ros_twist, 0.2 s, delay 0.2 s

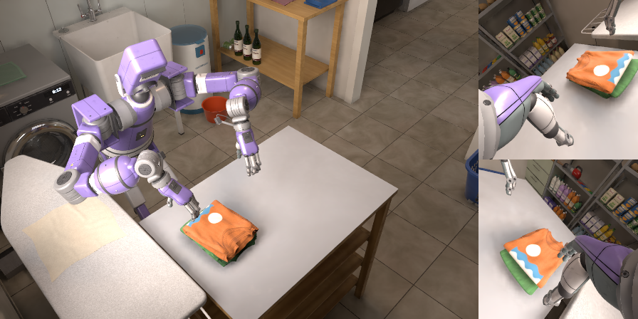R 567 -169 992, -9 0 -100, 90 42 -8, 83, tips 15 -2 124, 21 96 125, 4 96 125, -12 96 122. L 557 136 992, -8 0 -100, -95 31 8, 83, tips 15 2 125, 21 -96 126, 4 -96 126, -12 -97 122. Base. Camera 1442 -682 2102, -55 49 -67, 69 72 -3

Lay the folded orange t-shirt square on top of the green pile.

right_twist: {linear: {x: -0.029, y: 0.011, z: -0.030}, angular: {x: 0.20, y: -0.37, z: -0.19}}
right_gripper: {position: 0.056}
right_thumb: {thumb_x: 0.000, thumb_y: 0.031, thumb_z: 0.000}
right_index: {index_x: 0.000, index_y: -0.041, index_z: 0.000}
right_middle: {middle_x: 0.000, middle_y: -0.040, middle_z: 0.000}
right_ring: {ring_x: 0.000, ring_y: -0.037, ring_z: 0.000}
left_twist: {linear: {x: -0.031, y: -0.100, z: -0.033}, angular: {x: -0.29, y: -0.33, z: 0.19}}
left_gripper: {position: 0.060}
left_thumb: {thumb_x: 0.000, thumb_y: -0.025, thumb_z: 0.000}
left_index: {index_x: 0.000, index_y: 0.033, index_z: 0.000}
left_middle: {middle_x: 0.000, middle_y: 0.032, middle_z: 0.000}
left_ring: {ring_x: 0.000, ring_y: 0.037, ring_z: 0.000}
cmd_vel: {linear: {x: 0.000, y: 0.000}, angular: {z: 0.00}}
